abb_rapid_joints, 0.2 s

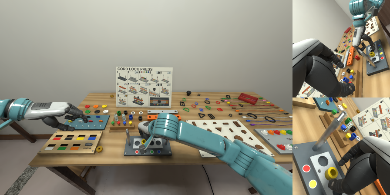R joints 65 20 -66 117 34 -88 49, 468 8 56, -2 2 -100, 86 51 -1, 22, tips 14 22 124, 15 73 125, 6 44 67. L joints 47 88 -30 121 130 -48 -47, 438 256 204, 15 -34 -93, -38 84 -37, 25, tips 15 -19 124, 15 -75 125, 6 -43 75. Torso joints 210. Base. Head 0 35. Camera 198 0 500, 81 0 -58, 0 -100 0
T_ROB_R: MoveAbsJ [65.0,20.2,-65.8,117.3,33.7,-87.7,48.5], vmax, fine, tool0;
T_ROB_R: g_MoveTo 21.9;
T_ROB_R: Set_thumb [14.4,21.6,124.2];
T_ROB_R: Set_index [15.1,73.3,125.4];
T_ROB_R: Set_middle [6.4,43.8,66.6];
T_ROB_L: MoveAbsJ [47.0,87.6,-29.5,121.2,129.8,-48.2,-46.9], vmax, fine, tool0;
T_ROB_L: g_MoveTo 24.7;
T_ROB_L: Set_thumb [14.8,-19.3,123.8];
T_ROB_L: Set_index [15.0,-74.5,125.1];
T_ROB_L: Set_middle [6.4,-43.5,74.5];
Set_torso [210.1];
Set_base [0.0,0.0,0.0];
Set_head [-0.1,35.5];

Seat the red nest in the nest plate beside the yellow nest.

T_ROB_R: MoveAbsJ [67.3,18.3,-64.2,112.8,34.4,-88.1,48.0], vmax, fine, tool0;
T_ROB_R: g_MoveTo 24.3;
T_ROB_R: Set_thumb [14.3,19.2,124.1];
T_ROB_R: Set_index [15.0,74.4,124.9];
T_ROB_R: Set_middle [6.5,43.8,72.6];
T_ROB_L: g_MoveTo 25.0;
T_ROB_L: Set_thumb [14.7,-19.1,123.9];
T_ROB_L: Set_index [14.9,-74.7,125.1];
T_ROB_L: Set_middle [6.4,-43.5,74.6];
Set_base [0.0,0.1,0.0];
Set_head [-0.1,35.7];
